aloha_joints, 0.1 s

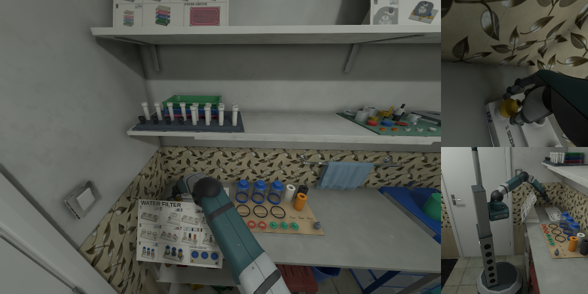R joints -18 61 71 11 0, 738 236 68, 0 0 -100, 95 31 0, 5, tips -2 33 124, 33 61 125, 6 44 72. Torso joints 731. Base. Camera 27 149 847, 83 -23 -50, -27 -96 0
[-0.313, 1.068, 1.232, 0.199, 0.001, 0.05, -0.002, 0.033, 0.124, 0.033, 0.061, 0.125, 0.006, 0.044, 0.072, 0.731, 0.000, 0.000, 0.000]

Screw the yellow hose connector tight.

[-0.313, 1.068, 1.232, 0.198, 0.001, 0.00, 0.005, 0.037, 0.125, 0.028, 0.056, 0.124, 0.006, 0.044, 0.071, 0.731, 0.000, 0.000, 0.000]
